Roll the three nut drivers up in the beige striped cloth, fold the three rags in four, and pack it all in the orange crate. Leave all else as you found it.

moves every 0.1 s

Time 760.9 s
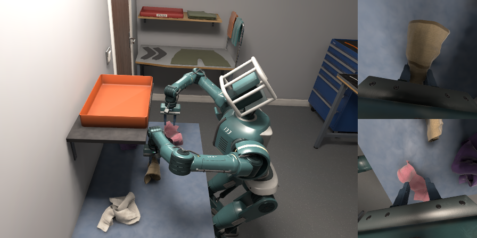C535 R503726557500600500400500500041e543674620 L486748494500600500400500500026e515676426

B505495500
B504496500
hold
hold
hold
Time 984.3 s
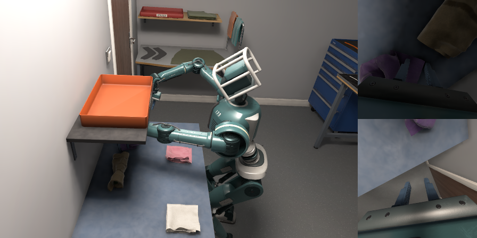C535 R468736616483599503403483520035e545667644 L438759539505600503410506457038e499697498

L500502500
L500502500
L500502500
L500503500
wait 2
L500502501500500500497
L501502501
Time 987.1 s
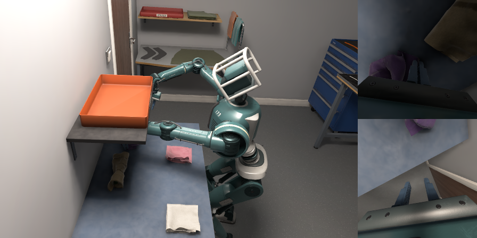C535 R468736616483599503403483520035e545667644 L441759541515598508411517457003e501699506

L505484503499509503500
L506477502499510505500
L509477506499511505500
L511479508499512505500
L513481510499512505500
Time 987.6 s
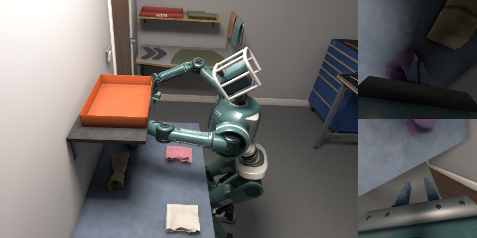C535 R468736616483599503403483520035e545667644 L446748543508600503403508475003e497691491

L515483512499512506500
L517486513499512506500
L519489514498512505500
L519491515498512505500
L519493516499512505500
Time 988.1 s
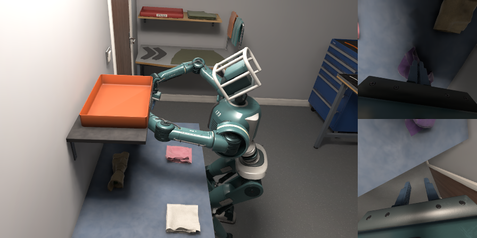C535 R468736616483599503403483520035e545667644 L455741550497600500400497498003e497685487

L519495516499512505500
L520496517499512505500
L520498517499512505500
L514499512499509504500
L505499505
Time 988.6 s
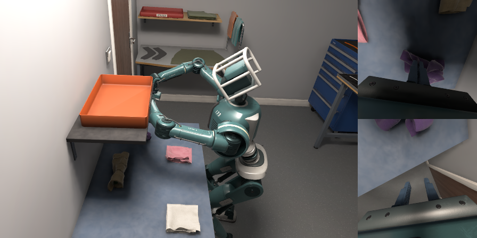C535 R468736616483599503403483520035e545667644 L466739559487599500403487520003e497682488

L501500501
hold
hold
B499499501
B497495503
B495489506
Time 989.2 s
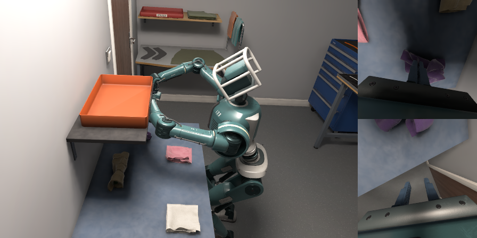C535 R468736616483599503403483519035e545667645 L466739559487599500403487520003e498682488

B492483510
B489479513
B487475515
B485471517
B484468519
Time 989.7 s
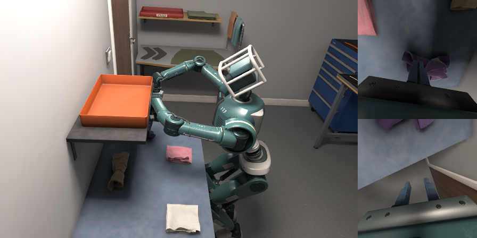C535 R472736620483599502403483515035e548667653 L473739563487599499402487515003e509682494

B483466520
B483465521
B482464521
B482465521
B483466520
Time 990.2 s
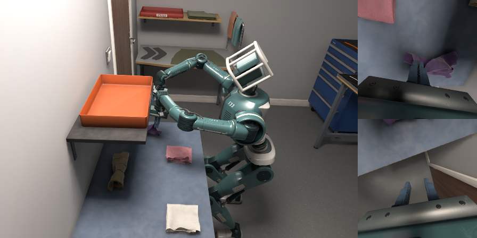C535 R479736628483599501402483506035e551667666 L485739571487599498401487507003e526682505

B484468519
B486471517
B487474515
B489478513
B492483510
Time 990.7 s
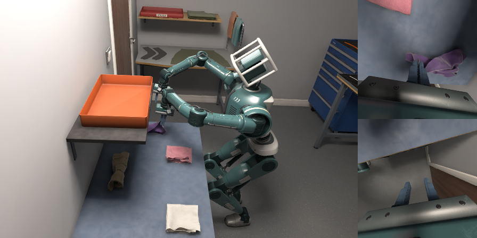C535 R483736634483599500401483500035e553667677 L493739578487599497401487501003e538682514

B494489507
B497494504
hold
hold
hold
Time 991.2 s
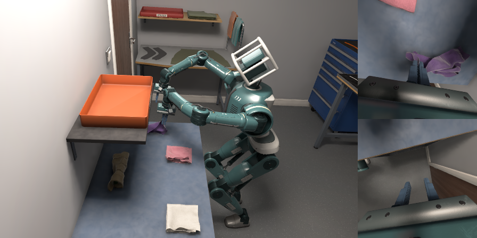C535 R484736636483599499401483499035e554667679 L494739579487599497401487499003e540682516

hold
hold
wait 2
R507496498494501500500 L508488498501500501500
R514492497488502500503 L515475497502500502500
R518489497486502500500 L517469497502500503500
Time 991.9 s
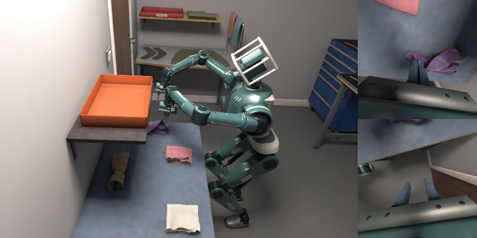C535 R487734635483598491402483502038e557668684 L498734578485599498401485499003e541679513

R517490496486501499500 L515469497502500503500
R516491496487501499500 L513469496502499503500
R517491496487502499503 L512468497502499502500
R517490496486502499500 L511468498502500502500
R516490497486502500500 L510468498502500503500
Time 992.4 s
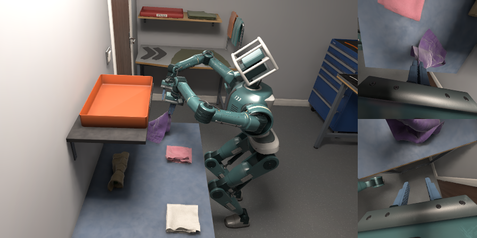C535 R497729633483593466402485510041e566672696 L505716576480598502402480498003e545670506

R517491497486502500500 L510467497502500503500
R517490496486501499503 L509466497502500502500
R516490496487501499500 L508467498503500502500
R516490496487502499500 L507467498502500503500
R517490496486502499500 L507467498502500503500
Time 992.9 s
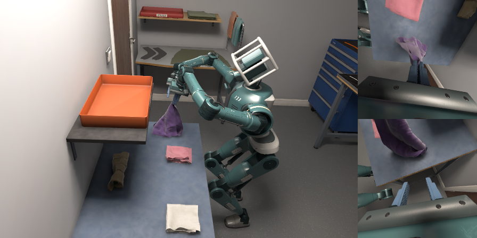C535 R506723631482581444402489516044e577678705 L510698575474596506403474497003e549662502

R517490496486502499500 L506466498502499503500
R517490496486502499500 L505466498502499503500
R517490496486501500504 L506466498502500502500
R517490496486501500500 L506466498502500502500
R516490496486502499500 L505466498502500503500
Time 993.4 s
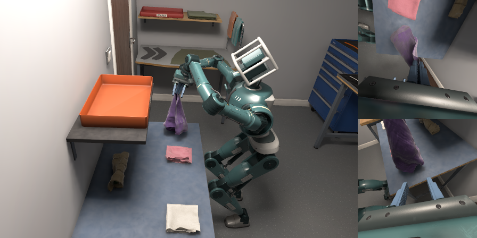C535 R515717628480564425403495522048e589685711 L513679574469595510405470495003e553654502

R516490497487502499500 L504466499502500503500e511483501
R516490497488502499500 L504468499502500503500e510484502
R510494498492501500500 L503481499
hold
L499500500
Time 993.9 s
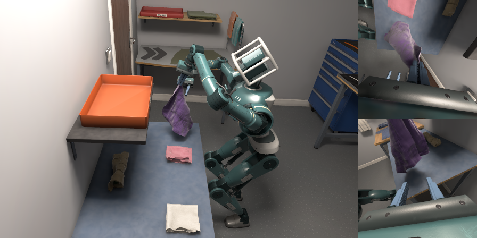C535 R521714627478550416403500525048e597688714 L515666573466593513406466495003e557648503

hold
hold
hold
hold
hold
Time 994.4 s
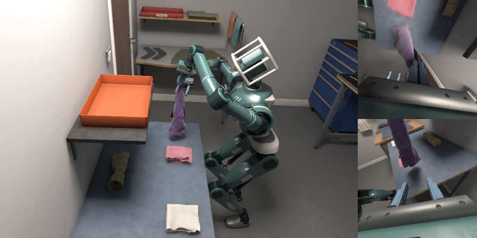C535 R521714627478550416403500525048e596688714 L515666573466593512406466495003e557648503

hold
hold
hold
hold
hold
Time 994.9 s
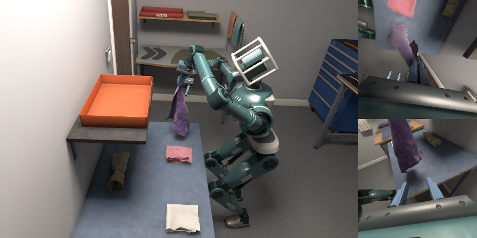C535 R521714627478550416403500525048e596688714 L515666573466593512406466495003e557648503

hold
hold
hold
hold
hold
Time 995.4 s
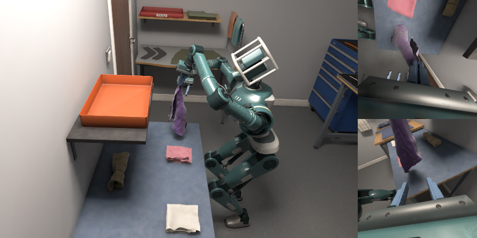C535 R521714627478550416403500525048e596688714 L515666573466593512406466495003e557648503

hold
hold
hold
hold
hold
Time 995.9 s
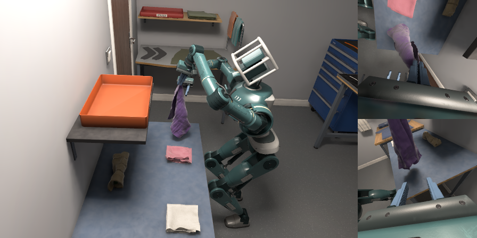C535 R521714627478550416403500525048e596688714 L515666573466593512406466495003e557648503

hold
hold
hold
hold
hold
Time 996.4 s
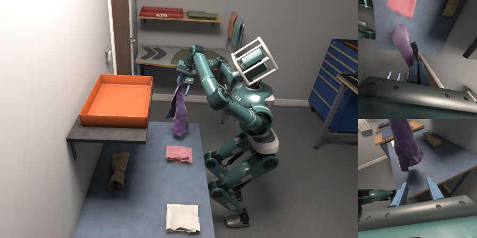C535 R521714627478550416403500525048e596688714 L515666573466593512406466495003e557648503

hold
hold
hold
hold
hold
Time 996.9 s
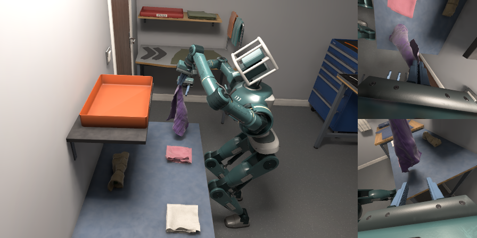C535 R521714627478550416403500525048e596688714 L515666573466593512406466495003e557648503

hold
hold
hold
hold
hold
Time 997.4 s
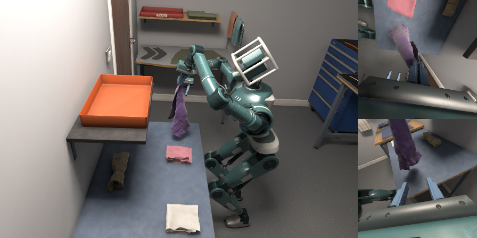C535 R521714627478550416403500525048e596688714 L515666573466593512406466495003e557648503

hold
hold
hold
hold
hold
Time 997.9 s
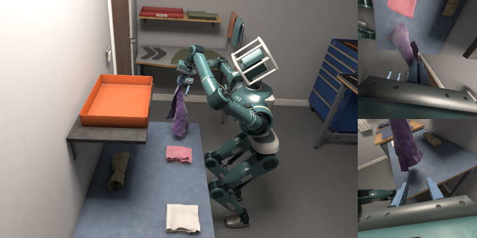C535 R521714627478550416403500525048e596688714 L515666573466593512406466495003e557648503

hold
hold
hold
hold
hold
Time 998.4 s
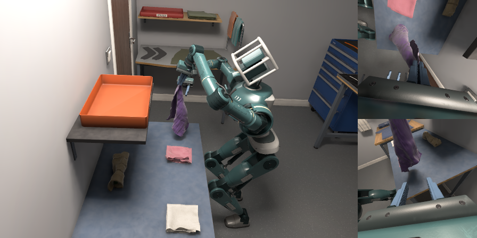C535 R521714627478550416403500525048e596688714 L515666573466593512406466495003e557648503

hold
hold
hold
hold
hold
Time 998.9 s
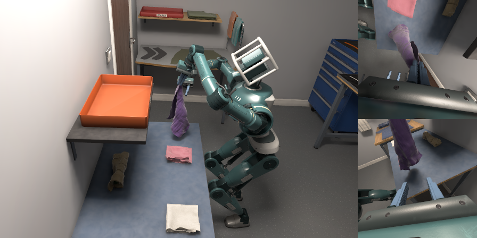C535 R521714627478550416403500525048e596688714 L515666573466593512406466495003e557648503

hold
hold
hold
hold
hold
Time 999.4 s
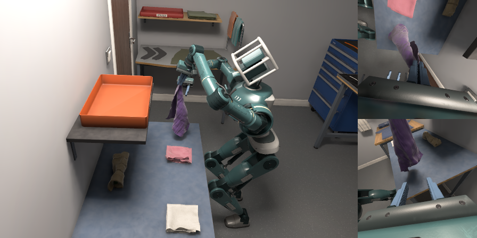C535 R521714627478550416403500525048e596688714 L515666573466593512406466495003e557648503

hold
hold
hold
hold
hold
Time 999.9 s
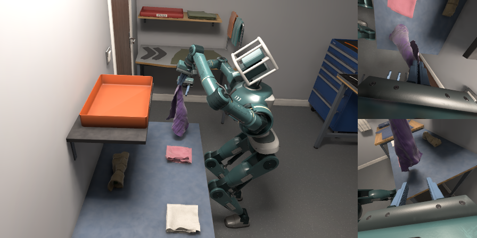C535 R521714627478550416403500525048e596688714 L515666573466593512406466495003e557648503

hold
hold
hold
hold
hold
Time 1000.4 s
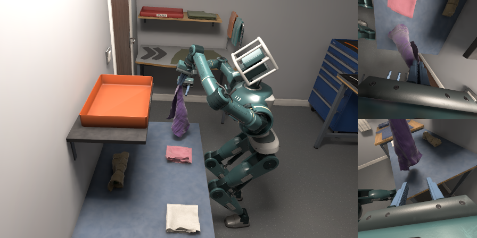C535 R521714627478550416403500525048e596688714 L515666573466593512406466495003e557648503

hold
hold
hold
hold
hold
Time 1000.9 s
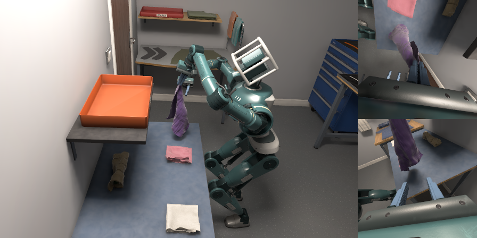C535 R521714627478550416403500525048e596688714 L515666573466593512406466495003e557648503

hold
hold
hold
hold
hold
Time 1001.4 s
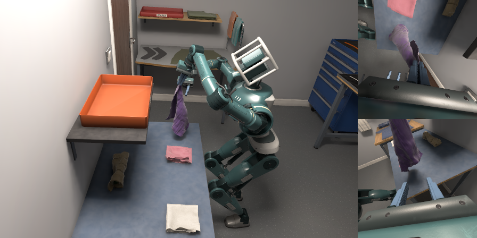C535 R521714627478550416403500525048e596688714 L515666573466593512406466495003e557648503

L499500499498506501500
L499500499496513501500
L499500499495516501500
L500500499494516501500
L500501499494516501500
